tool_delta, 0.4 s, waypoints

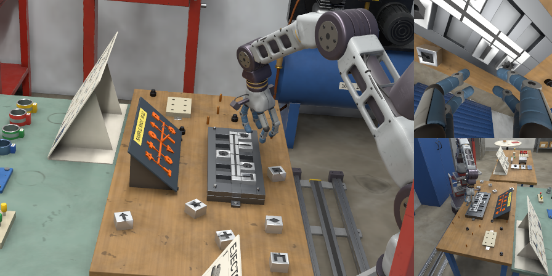R 229 885 1778, 18 97 14, -56 -1 83, 48, tips 19 -31 147, 18 33 147, -18 26 146, -18 -26 146. Base. Camera 967, 4 46 89, 100 -8 0

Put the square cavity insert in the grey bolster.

R515429500477487419497t500501500i500497500m500503501r500496501 B500500500
